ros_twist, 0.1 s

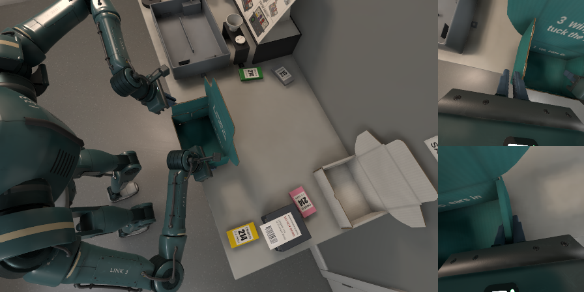R 494 -116 823, 51 -1 -86, -1 -100 1, 9. L 431 114 939, 54 3 -84, 1 -100 -3, 10. Base. Camera 378 -329 1682, 18 30 -94, 93 -36 7

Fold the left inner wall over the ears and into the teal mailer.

right_twist: {linear: {x: 0.000, y: 0.000, z: 0.000}, angular: {x: 0.00, y: 0.00, z: 0.00}}
right_gripper: {position: 0.000}
left_twist: {linear: {x: 0.080, y: -0.026, z: -0.018}, angular: {x: -0.02, y: 0.00, z: 0.12}}
left_gripper: {position: 0.046}
cmd_vel: {linear: {x: 0.000, y: 0.000}, angular: {z: 0.00}}
